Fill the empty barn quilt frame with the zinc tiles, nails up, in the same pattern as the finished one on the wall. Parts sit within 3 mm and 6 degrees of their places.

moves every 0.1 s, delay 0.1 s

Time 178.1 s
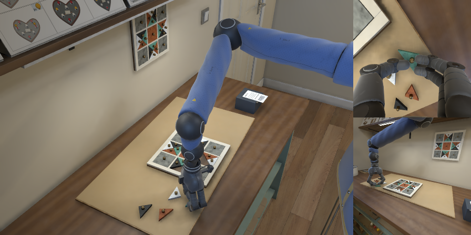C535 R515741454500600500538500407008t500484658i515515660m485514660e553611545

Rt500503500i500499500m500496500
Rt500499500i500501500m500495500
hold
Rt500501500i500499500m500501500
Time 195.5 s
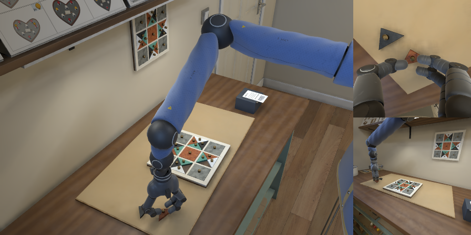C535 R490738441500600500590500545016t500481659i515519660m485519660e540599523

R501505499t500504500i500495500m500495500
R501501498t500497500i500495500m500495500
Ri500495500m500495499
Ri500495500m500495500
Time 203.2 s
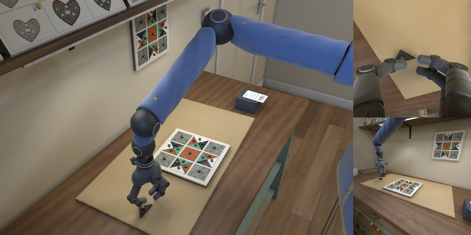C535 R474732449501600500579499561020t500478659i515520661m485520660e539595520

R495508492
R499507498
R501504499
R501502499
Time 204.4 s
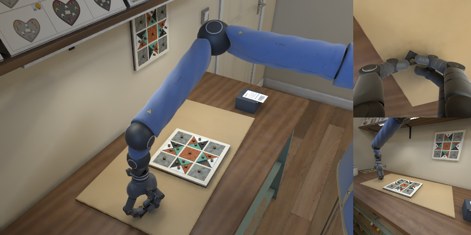C535 R471740445500600500579500561010t500483658i515515660m485516660e536602515

Rt500502500i500501500m500495500
Rt500503500m500495500
Rt500503500m500495500
R501501499t500503501i500501501
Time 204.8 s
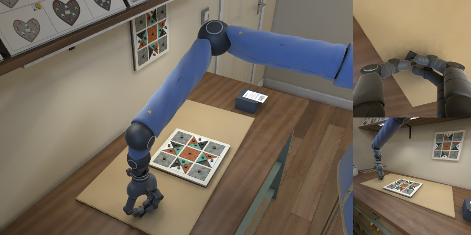C535 R471741445500600500579500561004t500486657i515515659m485510660e536602515

Rt500498501m500500499
Rt500501500i500498500m500499499
Rt500503498i500495499m500497498
R501497500t500506497i500495498m500495498
R501493499m500496498
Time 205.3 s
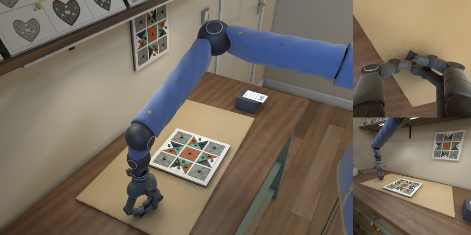C535 R471741444500600500579500561001t500487658i515514659m485506659e536602515

R500487499t500507497i500494498m500496499
R501482500500501500500i500493497
R507479505499506500500i500492497
R515479512499512501500t500507496m500498499
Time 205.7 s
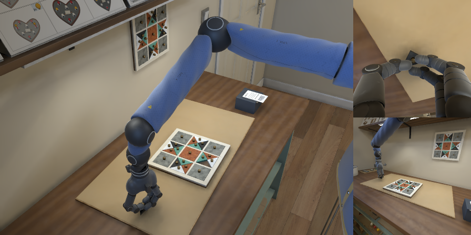C535 R471735445500600500580500560000t500488658i515515660m485503658e537599516

R521484520499516501500i500491496e516493531
R526491525499518500500
R528497527499519499500
R529499527499520499500
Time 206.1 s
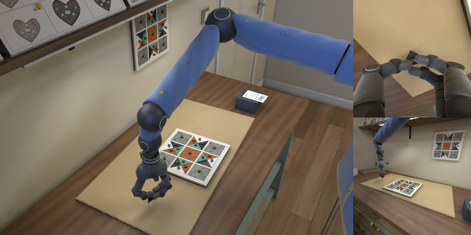C535 R481730454499600498592502539000t500488658i515515660m485502658e543596529

R529499527499520500500
R529499527499519500500
R530499527498519499500
R530499527498519499500e528506535
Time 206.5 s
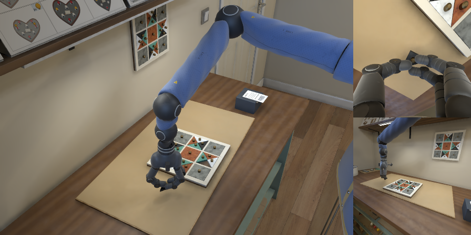C535 R492730466498600497599503510000t500488658i515515660m485502658e554599545

R530499527499519499500e529504534
R529499527499519499500e530505533
R529499527499519499500e532506533
R529499527499519499500e533506532
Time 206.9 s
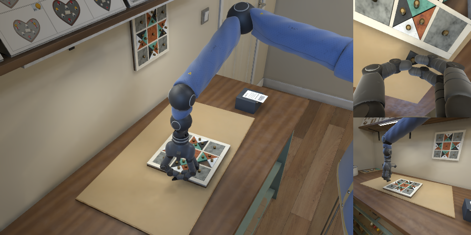C535 R505730479497600495598502482000t500488658i515515660m485502658e566600560

R529499527498519499500e534506529
R529498527498519499500
R530499527498519499500
R529498527499519499500
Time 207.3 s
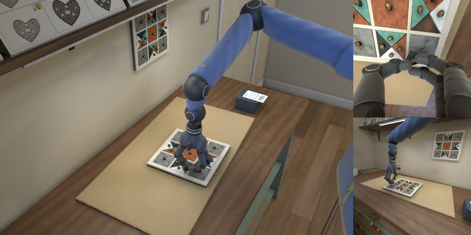C535 R517730491496600493589500455000t500488658i515515660m485502658e581602573

R527499525499519498500
R523500522498519498500
R517502515498517499500e526505515
R511505509499513499500
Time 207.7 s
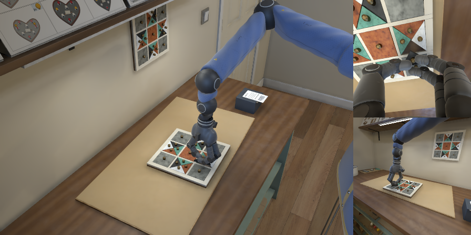C535 R527730502495600491573497432000t500488658i515515660m485502658e596605583

R505507503500507499500
R502509500
R500506499
R500503499500500500500
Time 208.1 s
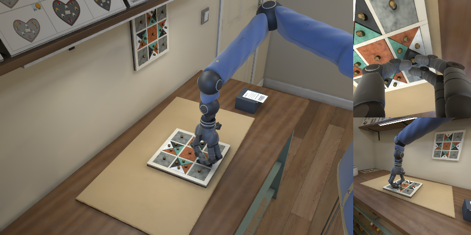C535 R529734503496600491566496425000t500488658i515515660m485502658e600607585

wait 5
R501499499
hold
hold
hold
